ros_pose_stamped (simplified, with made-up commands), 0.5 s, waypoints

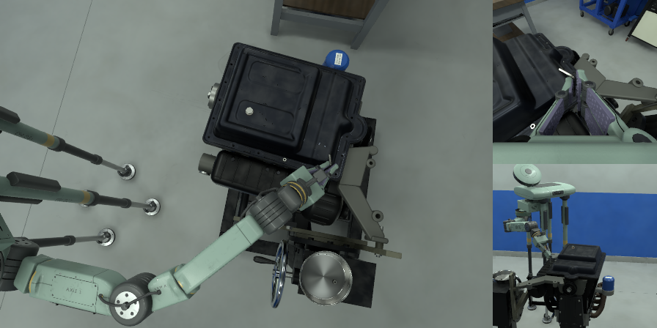R 484 799 1036, -3 80 -59, 100 3 -1, 4. Camera 476 552 1885, -14 9 -99, 56 83 0
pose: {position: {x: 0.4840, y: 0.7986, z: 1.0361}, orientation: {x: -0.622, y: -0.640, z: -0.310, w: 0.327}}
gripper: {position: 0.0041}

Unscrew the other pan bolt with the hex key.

pose: {position: {x: 0.5116, y: 0.8284, z: 1.0239}, orientation: {x: -0.696, y: -0.556, z: -0.355, w: 0.283}}
gripper: {position: 0.0000}
